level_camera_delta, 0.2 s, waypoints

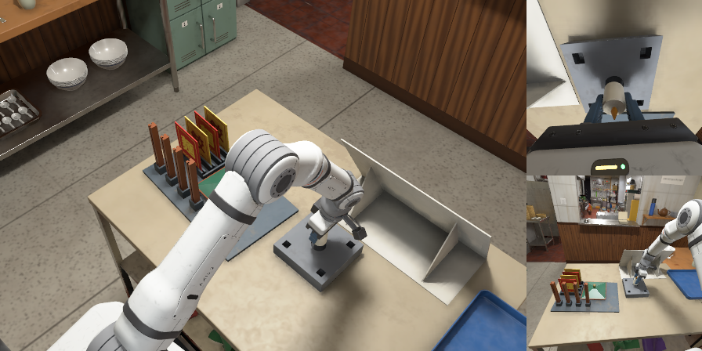R 154 1119 770, -15 98 15, -70 1 -71, 37. Base. Camera 1207, 1 76 65, 100 -1 0

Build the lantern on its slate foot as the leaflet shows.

R500517500500500500464 B499500500
